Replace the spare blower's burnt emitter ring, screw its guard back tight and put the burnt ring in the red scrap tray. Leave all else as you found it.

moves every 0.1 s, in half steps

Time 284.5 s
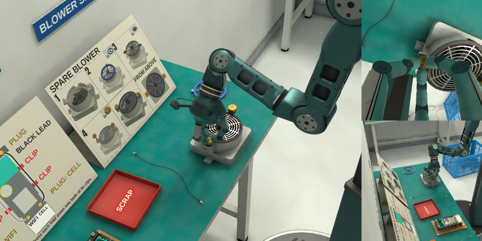C543 R502739485500600501562500578012t500488650i513508651m487507651e567697464

Rt500489503i508504502m492505502
Rt500495501
Rt500499500i502501500m498501500
hold
hold
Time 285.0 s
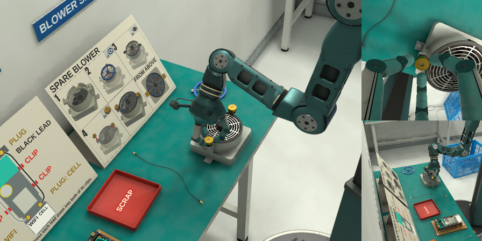C543 R501739485499600501562500578031t500476653i520512652m479512652e567697464

hold
R500500500500512500500
R500502500500536500500
R500500500500556500500
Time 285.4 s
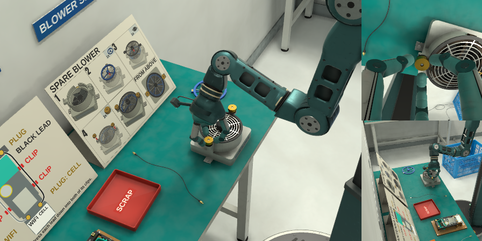C543 R501739485500600501575500566031t500476653i520512652m479512652e569697463

R502500500502562500500
R502500500502562502500
R500500500500562502500
R500500500500550502500
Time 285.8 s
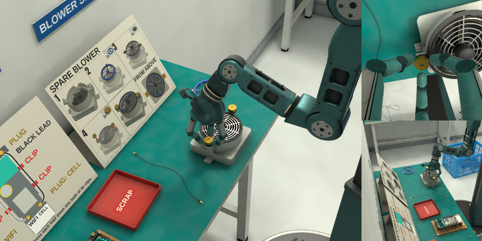C543 R502739485500600501597500526031t500476653i520512652m479512652e575698459

R500500500500526500500
hold
hold
R500500498
hold
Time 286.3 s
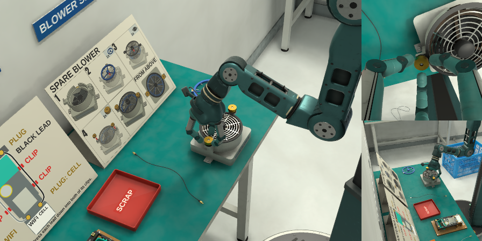C543 R502739485500600501598500520031t500476653i520512652m479512652e576698459

hold
hold
Rt500505500i496498500m504498500
hold
Rt500505500i496498500m504498500
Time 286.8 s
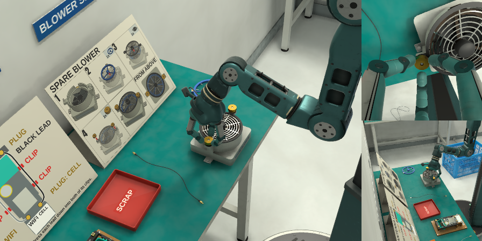C543 R502739485500600501598500520025t500480653i518510652m482510652e576698459

Rt500505500i496498500m504498500
Rt500501500i496498500m504498500
Ri501500500m504498500
Rt500504498i497498498m503499498
Rt500508497i492496496m507496496
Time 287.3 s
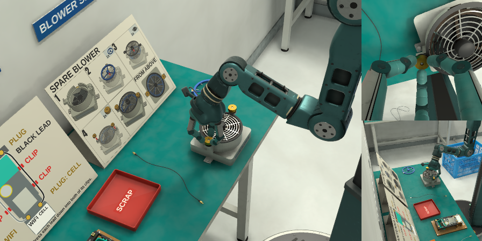C543 R502739485500600501598500520019t500482653i516509652m485509653e576698459

hold
hold
Rt500503499i494497498m505497498
R500502500t500503499i493496497m506496497
Rt500504498i492495496m507496496
R500500500t500505497i491495495m508495495
Rt500506497i490494494m509495495
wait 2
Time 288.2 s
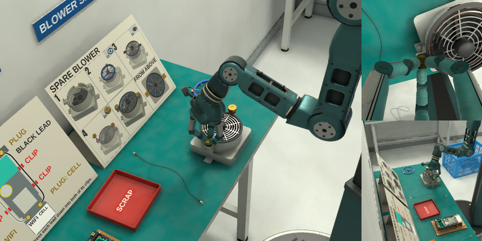C543 R502739485500600501598500520012t500488651i513508651m488507651e576698459

R500500500500488500500
R500500500500464500500
R500500500500446500500
R500500500500438500500
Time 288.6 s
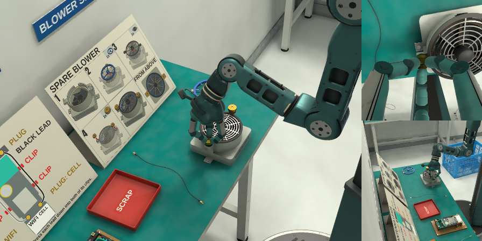C543 R502739485500600501591500541012t500488651i513508651m488507651e573697460

R500500500500436500500
R500500500500438500500
R500500500500450500500
R500500500498474500500
